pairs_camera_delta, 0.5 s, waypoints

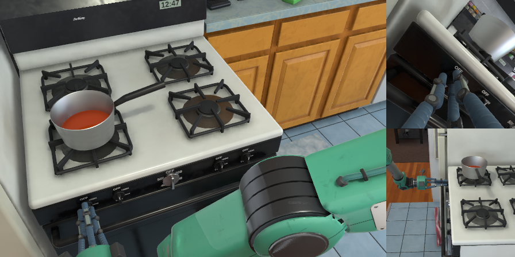R -288 222 941, -37 -64 67, 8 -74 -66, 16. Camera 1644, 1 -73 -69

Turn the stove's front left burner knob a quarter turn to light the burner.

position x=+2 y=-2 z=+0 rotation rx=-18.7 ry=-33.2 rz=+34.6 grip=-16
